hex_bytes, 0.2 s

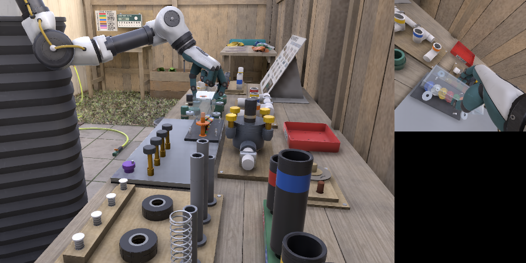R 29 197 902, 0 100 0, 99 0 -15, 47, tips 14 14 125, 23 75 126, 6 76 126, -10 43 56, -22 42 51. Base. Camera 326, 0 33 94, 100 0 0

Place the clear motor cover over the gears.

800800915800800800AAB800800800800800800800800800800800800800800800800800800
